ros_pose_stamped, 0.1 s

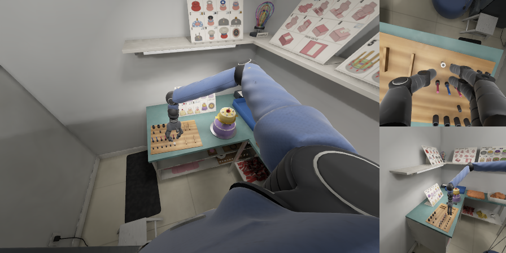R 746 -236 101, -5 9 -99, 11 99 9, 28, tips 0 -26 177, 15 25 178, -15 25 178. Base. Camera 129 -44 913, 60 -32 -73, -48 -88 0
pose: {position: {x: 0.7460, y: -0.2357, z: 0.1014}, orientation: {x: -0.054, y: -0.997, z: -0.045, w: 0.029}}
gripper: {position: 0.0282}
thumb: {thumb_x: 0.0000, thumb_y: -0.0262, thumb_z: 0.1770}
index: {index_x: 0.0152, index_y: 0.0246, index_z: 0.1780}
middle: {middle_x: -0.0152, middle_y: 0.0246, middle_z: 0.1782}
base: {forward: 0.0000, left: 0.0000, turn_left: 0.000}

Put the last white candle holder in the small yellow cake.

pose: {position: {x: 0.7466, y: -0.2294, z: 0.0738}, orientation: {x: -0.055, y: -0.997, z: -0.047, w: 0.024}}
thumb: {thumb_x: 0.0000, thumb_y: -0.0262, thumb_z: 0.1769}
index: {index_x: 0.0152, index_y: 0.0247, index_z: 0.1780}
middle: {middle_x: -0.0152, middle_y: 0.0240, middle_z: 0.1781}
base: {forward: 0.0001, left: 0.0000, turn_left: 0.000}
